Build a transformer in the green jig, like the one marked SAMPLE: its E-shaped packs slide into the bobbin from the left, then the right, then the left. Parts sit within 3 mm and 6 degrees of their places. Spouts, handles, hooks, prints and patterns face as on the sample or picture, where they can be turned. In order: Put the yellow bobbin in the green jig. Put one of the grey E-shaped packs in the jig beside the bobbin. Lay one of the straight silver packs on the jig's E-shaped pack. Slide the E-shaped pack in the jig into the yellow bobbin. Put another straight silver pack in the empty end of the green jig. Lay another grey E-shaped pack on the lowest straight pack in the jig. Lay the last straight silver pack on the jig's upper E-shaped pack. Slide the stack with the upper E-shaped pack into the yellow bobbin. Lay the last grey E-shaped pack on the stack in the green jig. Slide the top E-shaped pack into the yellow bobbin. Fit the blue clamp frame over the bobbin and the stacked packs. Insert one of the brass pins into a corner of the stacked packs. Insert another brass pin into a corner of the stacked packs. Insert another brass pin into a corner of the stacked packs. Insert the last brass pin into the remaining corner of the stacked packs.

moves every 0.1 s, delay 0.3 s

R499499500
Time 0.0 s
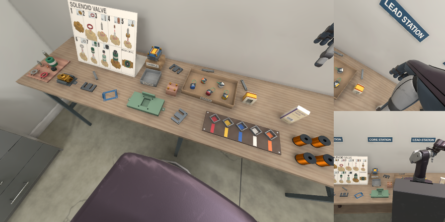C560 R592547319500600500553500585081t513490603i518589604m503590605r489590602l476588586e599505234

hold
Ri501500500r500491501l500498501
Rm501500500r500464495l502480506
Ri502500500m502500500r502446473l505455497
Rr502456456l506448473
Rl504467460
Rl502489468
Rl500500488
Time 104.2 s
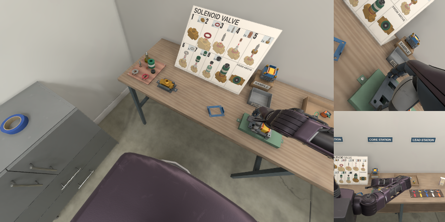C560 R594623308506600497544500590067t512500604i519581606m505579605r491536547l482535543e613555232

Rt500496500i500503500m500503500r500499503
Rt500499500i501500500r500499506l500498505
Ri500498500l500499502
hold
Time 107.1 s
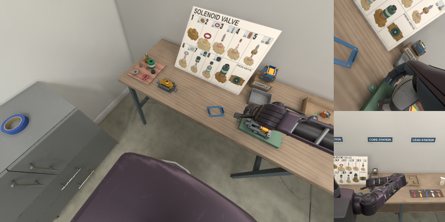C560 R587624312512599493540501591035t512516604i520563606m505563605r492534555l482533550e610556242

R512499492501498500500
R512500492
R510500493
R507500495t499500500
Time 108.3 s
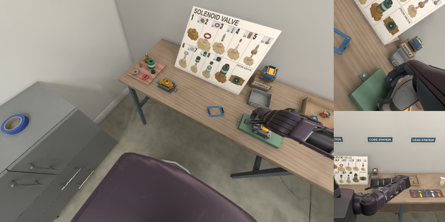C560 R594624308513599495538500592035t512515604i520563606m505562606r492534555l482533550e612555234

hold
R499494500500499500500m500501500
R499488499500497500500
R499481496500491499500e504484488
R500477493500484500500m500501499
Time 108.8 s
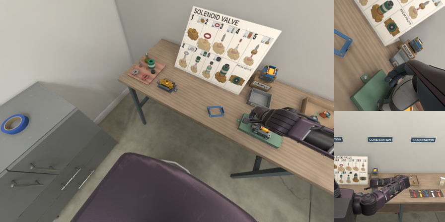C560 R593624308513599495538500592035t512515604i520563606m505562606r492534555l482533550e612556235

R501479489500474500500
R501485485499465500500
R502493483499462500500
R502499484499462500500
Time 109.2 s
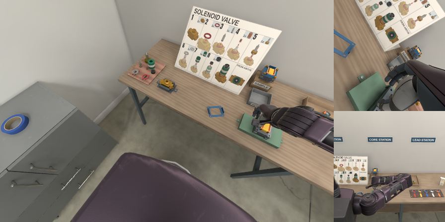C560 R593616306514599497522500598035t512515604i520563606m505564605r492534555l482533550e613550230

R502502485500464500500
R503502487500466499500
R503502487500467499500e500509491
R502503486499463500500e501521491
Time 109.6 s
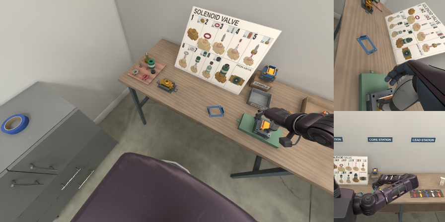C560 R594614300514599503469501595035t512515604i520563606m505564605r492534555l482533550e614545219

R501505483499460500500e501519496
R501508485500463500500
R500513489500470500500
R500520493500480500500
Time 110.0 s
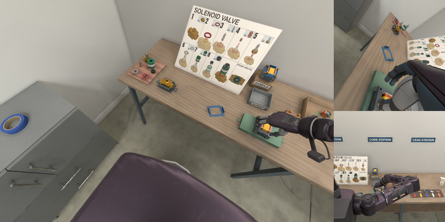C560 R596615294511599509428502569035t512515604i520563606m505564605r492534555l482533550e614547215

R500523496500490500500
R499520499
R499513500500499499500
R499507500
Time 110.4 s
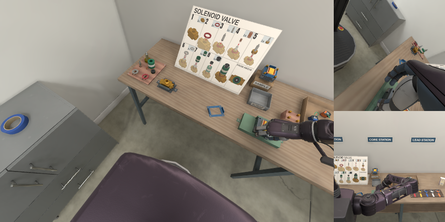C560 R596621290507599513408501538035t512515604i520563606m505564605r492534555l482533550e614552217

hold
hold
hold
R500499501
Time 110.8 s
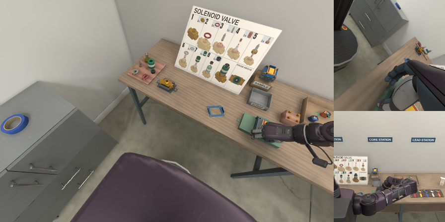C560 R596626290507599513407502537035t512515604i520563606m505564605r492534555l482533550e614555219

R501499503
R502499506499500499500
R503499507499500498500
R503499507
R503499505t498499500
R501500504500500499500t497499500
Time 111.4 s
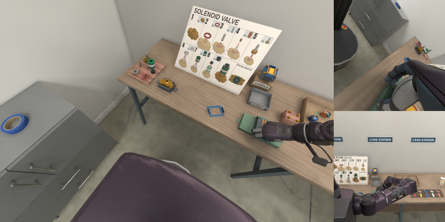C560 R597626291507599512407502537035t512515604i520563606m505564605r492534555l482533550e614555220

Rt496498500
Rm500499501
Rt495498500
Rt494498500
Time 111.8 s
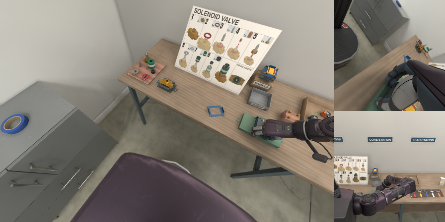C560 R598626293509599511407504537035t515516605i520563606m505564605r492534555l482533550e614555222

R499499500
R498499498t493498500m499499500
R497498497
R497494496m500500499
R498493498t496499499
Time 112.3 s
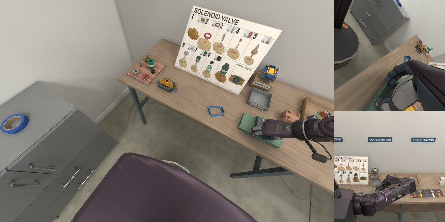C560 R598626292509599511407504537035t514515605i520563606m506564606r492534555l482533550e614555222

R500494502
R502497505t500500499
R502498505t501500500e500496506
R502499504t498499500e500496505
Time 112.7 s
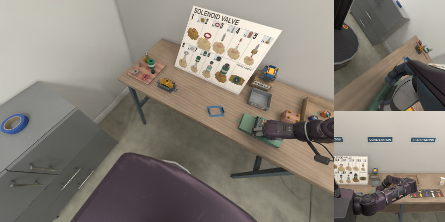C560 R597625291509599512407504537036t509514605i520563606m505563605r492534555l482533550e614554220

Re500498503
R499499500
R497499498t495498500
R496500495t495498500
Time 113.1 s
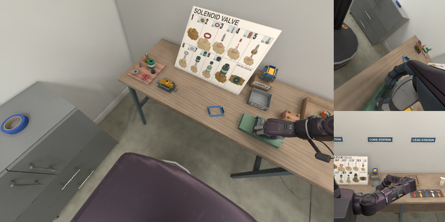C560 R598624293509599511407504537035t515516604i520563606m505564605r492534555l482533550e614553222

R495500493
R496500494t499500500
Rt502501500
hold
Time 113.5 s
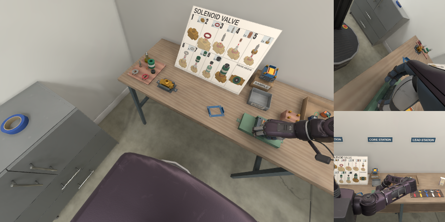C560 R597624291509599512407504537036t510514604i520563606m505564605r492534555l482533550e614553220

Rt502501500
hold
R498499500t501494500i500506499m500506500
R498494501t501482500i500518499m500518500
R496488503500499500500t500478499i500520500m500523500
R488482512499496501500t500483499m500517500
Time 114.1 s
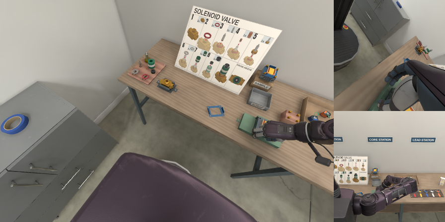C560 R596624290509599512407504537036t512515604i520563606m505564605r492534555l482533550e614553219

R477480522498492501500
R466485534497488502500i500504500
R458494541496485503500e489500559
R454504546495484503500e482506566
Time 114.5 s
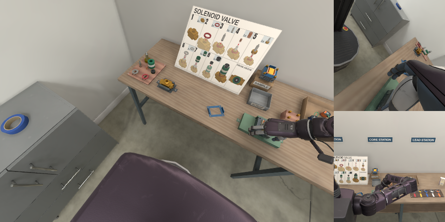C560 R594620292508599511406504535076t512495604i520583605m506585605r492534555l482533550e614552221

R453510546495484502500e474510568
R455513544496485501500e468515564
R459512541496486501500e463515557
R467511531497489501500e467514543
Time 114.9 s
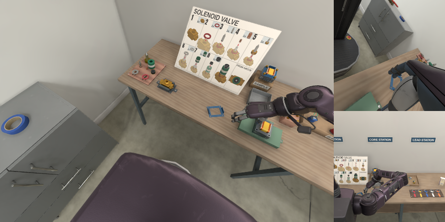C560 R581617305504600508402502518081t512492603i520587605m506587605r492534555l482533550e610552243

R477507521498493501500e475509528
R489503510500497500500
hold
hold
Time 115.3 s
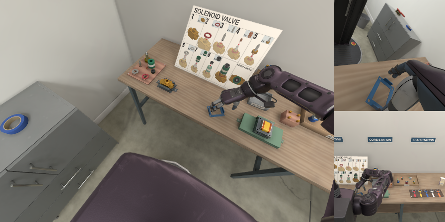C560 R562622324500600500400500495081t512492604i520587605m506587605r492534555l482533550e596557266

hold
hold
R499504500
R499509499
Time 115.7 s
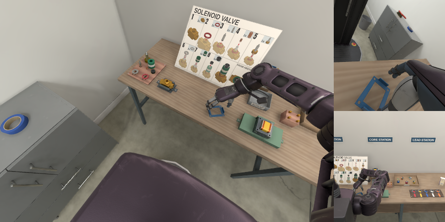C560 R560623327500600500400500492081t512492604i520587605m506587605r492534555l482533550e593559270

R499514499
R500516500
R500514500
R499509500
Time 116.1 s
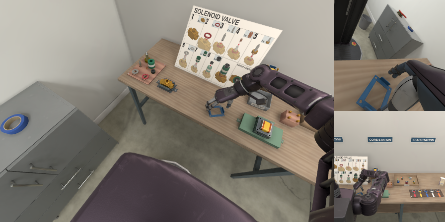C560 R560625326500600500400500493081t512492604i520587605m506587605r492534555l482533550e593560270

R498504499
hold
hold
hold
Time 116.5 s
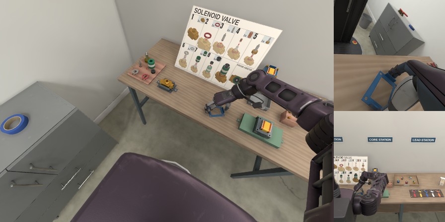C560 R560631327500600500400500493081t512492604i520587605m506587605r492534555l482533550e591563270

Rt500509501i500495500m500495500
hold
Ri500495500m500495500
Rt500506500i500495500m500495500
Rt500501500i500499500m500499500
Rt500506501i500497501m500498501
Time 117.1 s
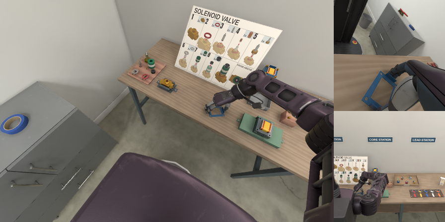C560 R560631326500600500400500493072t513498604i520582605m505583605r492534555l482533550e591564270

Rt500513501i499495501m500496500r500500498l500500498
Rt501517500i499492501m500493500l501500498
Rr500500497
Rt501515500m500493500l501500498
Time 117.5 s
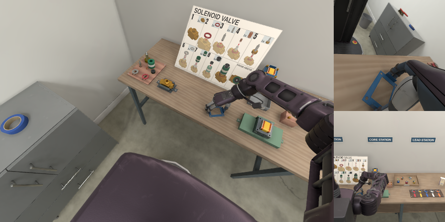C560 R560631326500600500400500493070t513499604i520582605m506582605r492534555l482533550e591564270

Rr500500498
Ri500492501r500500498l500500498
hold
R499499500r500500498l500500498
R500496500
R501491499500503500500r500500498l500501498
R507486495500512500500
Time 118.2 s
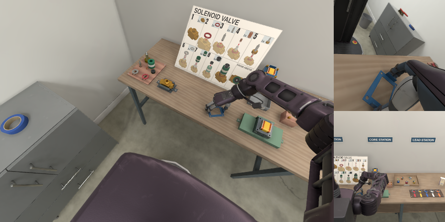C560 R560631326500600500400500493067t513501604i520581605m506581605r492533551l482533546e591564270

R515483491500522500500e525482475
R523482486500533500500r500501499l500501499e532478463
R528483483500542500500e533474455
R530484481500546500500
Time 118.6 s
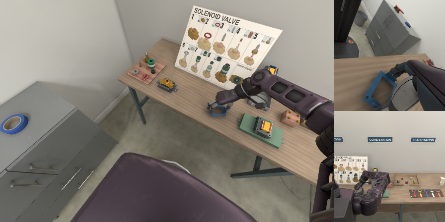C560 R562627325500600500400500503067t513501604i520581605m506581605r492533549l482534544e594562268

R530484482500546501500
R529485483500545501500r500501499e513464466
R528487484500543500500e503451479
R524489486500536500500e494448494
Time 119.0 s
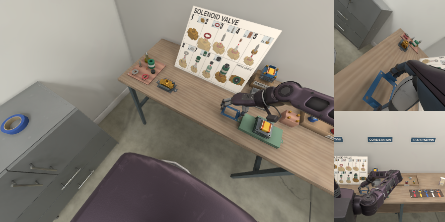C560 R574621319501600500419501559067t513501604i520581605m506581605r492534548l482535543e607551251

R517491489500528501500e492461499
R514494490499523501500e500485489
R513496491499522501500r499501500e510511475
R518496490499528500500e515532466
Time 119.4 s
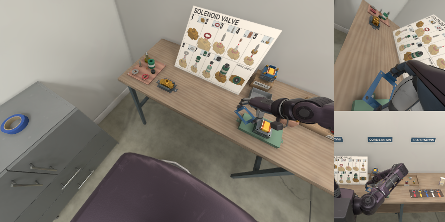C560 R585616313500600501462500593067t513501604i520581605m506581605r492535547l482535543e609533241

R525496487500538499500e514538462
R530498484501543499500
R528501485501541499500
R521504488500532499500
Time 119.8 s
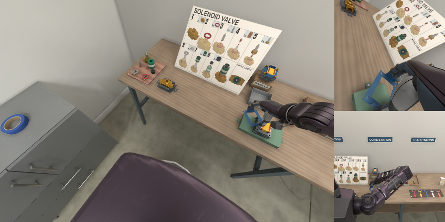C560 R592614308499600499498501600067t513501604i520581605m506581605r491536547l482535543e611535232

R513505493500520500500
R506504496500510500500
R501502499500504500500
hold
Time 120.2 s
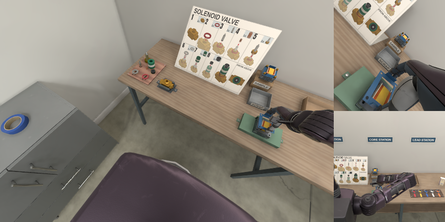C560 R602615302500600500548500588067t513501604i520581605m506581605r491536547l482535543e614544224

R499500500
hold
hold
R498501500499500499500
R498504500499501499500
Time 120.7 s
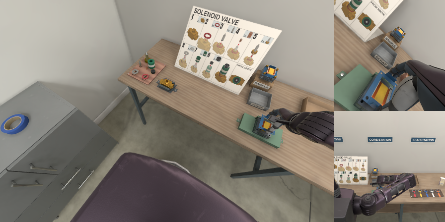C560 R603616302500600500553500585067t513501604i520581605m506581605r491536547l482535543e614545223

R498508499
R499509499
R499508500
R499506500
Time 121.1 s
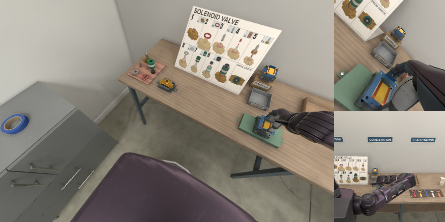C560 R603617302500600499554500584067t513501604i520581605m506581605r491536547l482535543e614546224

R499503500
R499501500
hold
hold
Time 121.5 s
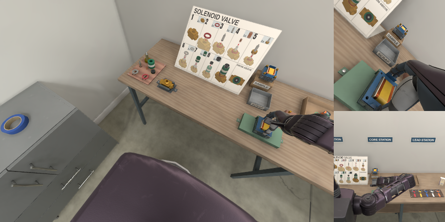C560 R603620302500600500554500584067t513501604i520581605m506581605r491536547l482535543e614548225

Rt501507501i500496501m500496500
Rt500499500i500499500m500499500
Rt500498500i500502500m500502500
Rt500497500i500505500m500505500
Rt500493500i500506500m500507500r500500501l500500501
Rt500494500i500502500m500504500r500499504l500499503
Rt500497500m499500500r500499503l500499502
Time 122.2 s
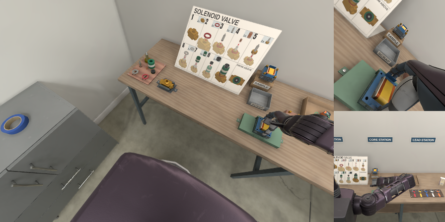C560 R603621302500600500554500584070t513499604i520582605m506582605r491536547l482535543e614548225

Rr500499505l501499504
Rm500498500r500499504l500500503
Rr500499504
R499497500r500500502
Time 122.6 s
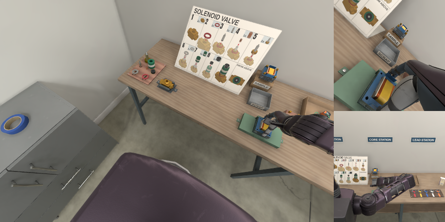C560 R603621302500600500554500584081t513492604i520585606m506587605r491535550l481534545e614548225

R499493500l501500501
R499490500r500500501e500493498
R500488500e500490498
R499490500l500499501e500492498
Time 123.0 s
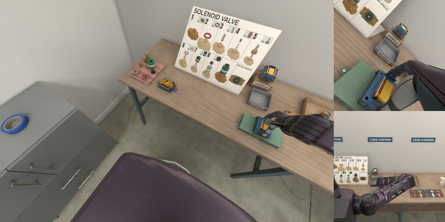C560 R603620302500600499554500584079t513493604i520585606m505586605r491534555l481534548e614548225

Re500498498
hold
hold
hold
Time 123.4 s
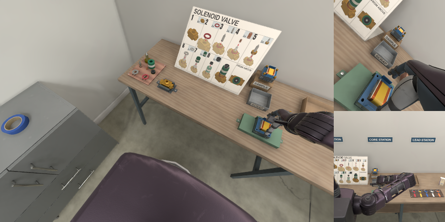C560 R603617302500600500554500584079t513493604i520585606m506586605r491534555l482534549e614545224

hold
Ri499501499m499495500
Rt500498500i496503499m499476495
Rt500497499i494504498m499457477
Rt500497499i494505498m500460463
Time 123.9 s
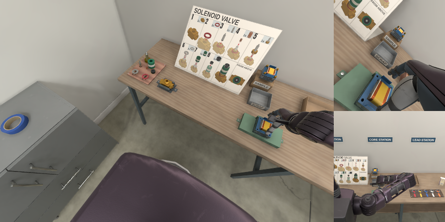C560 R603616302500600500554500584079t513493604i520585606m506585605r491534556l482533550e614545224

Rm501476467
hold
hold
Rm500499495
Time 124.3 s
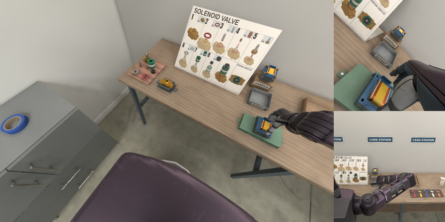C560 R603616302500600500554500584062t513491604i515586605m504544585r491534556l482533550e614545224

R500499500t500509501i500495501
R505497502500502500500t500516501i500488501
R512494505500505500500t500515501i500488501
R528493511500511500500t500512500i500487500
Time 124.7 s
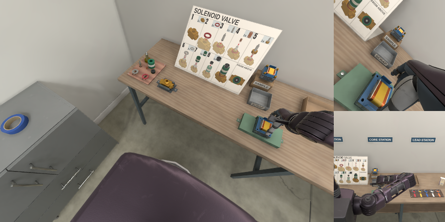C560 R603616302500600500554500584060t513490603i513589604m505537566r491534556l482533550e614545224

R544495517500518499500t500513500i500488500
R555499520500522500500t500513500i500488500e497500521
R556502521500522500500t500512500i500488500e495500527
R545502517501518499500t500508500i500488500
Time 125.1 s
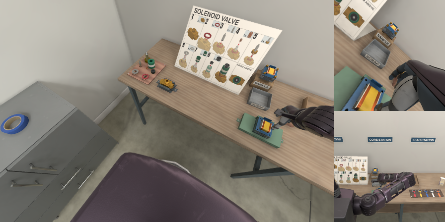C560 R612614305500600499563500578034t513507605i513573605m505536563r491534556l482533550e614544225

R531501511501513499500t500499500i500497500
R515500505500507499500t500504499i500494499m500500499r500500499
Rt500504500i500496500r501500500
R500499500t500505499i500495499
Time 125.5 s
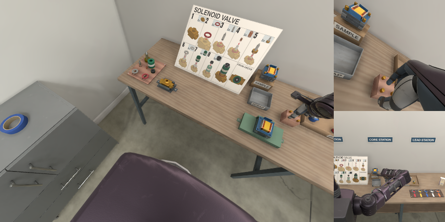C560 R632614312500600500582500558014t513520605i513558605m505536563r491534556l482533550e612544235

Rt501508498i501491498m500500498r500500498l501500498
Rt500501500i500498500m500501501r499500500l501500500
R498501500t499497501i499503501
R498505499t500501500i500499500m500500501l500500501
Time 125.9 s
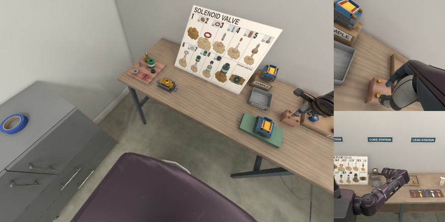C560 R635614313500600499584500554008t513524604i513554605m505536562r492534555l482533550e611544237

R498510498501500500500t499499500i499502500r500500501
R498514498
R498513499t500499501
R498510500
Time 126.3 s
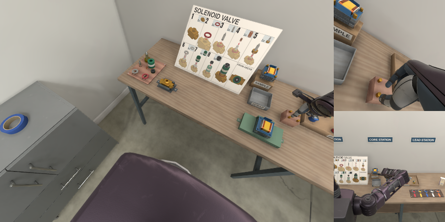C560 R635616313500600499584500554006t513525604i513552605m505537562r491534555l482533550e611545237

R499506500
hold
hold
hold
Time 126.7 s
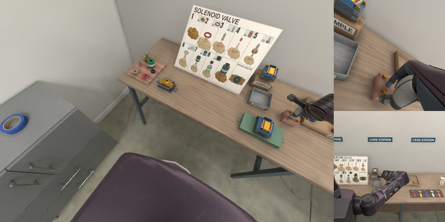C560 R634621313500600500584500554008t513524605i513554605m505536562r491533556l482533550e611548238

Rt500507500i500497501
hold
Ri501495500
Rt500506500i501493500m500500501
Rt500501500i501493500
Rt500504499i500497499
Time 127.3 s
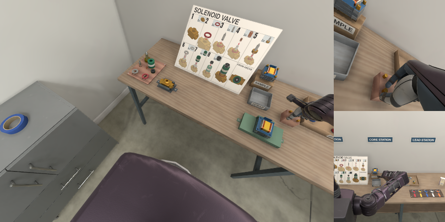C560 R635621313500600500584500554005t513527605i513553606m505536562r491533556l482533550e611548238

Rt501510496i501492496m500500499r500500499l500500499
Rt501516494i502488494m500500497r500500497l501500498
Rt502516494i503487494
Rm500500497l501500498
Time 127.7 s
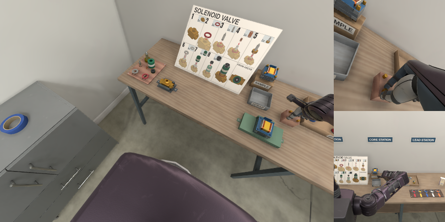C560 R635621313500600500584500554000t513530606i513549607m505536563r491533556l482533550e611548238

Rm500500497r500500498l501500498
Ri501487494r500500498
Rm500500497r500500498l500500498
hold
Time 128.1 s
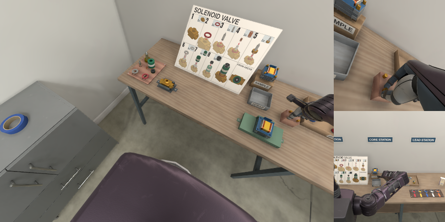C560 R635621313500600500584500554000t512532605i515548606m505536560r492533553l483533548e611548238

R499496500t503514495m500500497r500500498l500500498
R499491500
R499484500
R497479500i502487495m500501498r500501498l500501499
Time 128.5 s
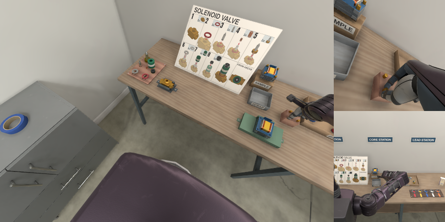C560 R635621313500600500584500554000t512532605i514548605m505536556r492533551l482533546e611548238

R491477499500499500500
R482477498500497500500e501485494
R467480496500494500500
R453483495500491500500
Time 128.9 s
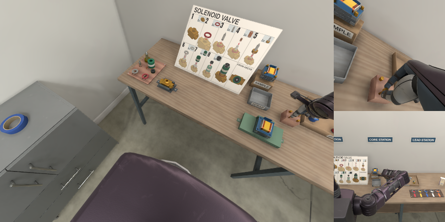C560 R634616313500600500584500554000t512532605i514549605m505537554r492533549l482533544e612546237

R445489495500489500500
R443493495499489500500
R451501496499491500500e499496504
R464508497500493500500
